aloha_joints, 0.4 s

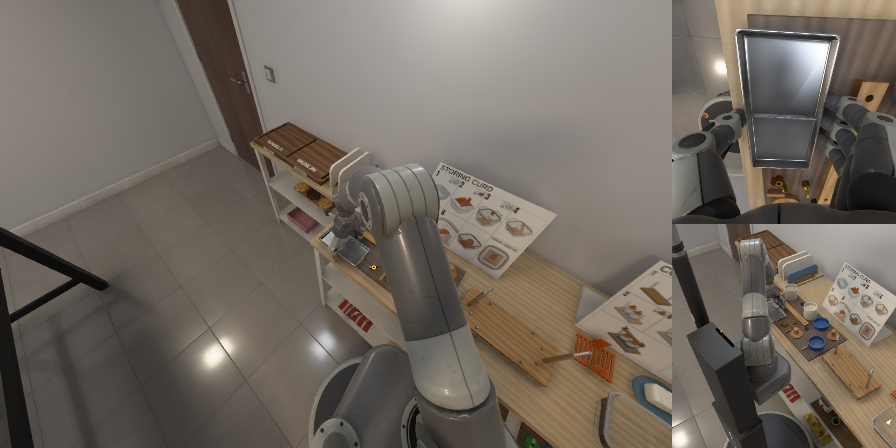R joints -53 49 -6 90 -6 48 40, 455 456 34, 0 -1 -100, 99 -14 0, 97, tips 0 -61 176, 30 58 178, 0 58 178, -30 59 178. Torso joints 833. Base. Camera 3 199 835, 51 34 -79, 55 -83 0
[-0.934, 0.859, -0.105, 1.575, -0.104, 0.838, 0.703, 0.63, 0.000, -0.061, 0.176, 0.030, 0.058, 0.178, 0.000, 0.058, 0.178, -0.030, 0.059, 0.178, 0.833, 0.000, 0.000, 0.000]

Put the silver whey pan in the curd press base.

[-0.933, 0.820, -0.108, 1.596, -0.112, 0.858, 0.694, 0.54, 0.000, -0.055, 0.176, 0.030, 0.053, 0.178, 0.000, 0.053, 0.178, -0.030, 0.056, 0.178, 0.833, 0.000, 0.000, 0.000]
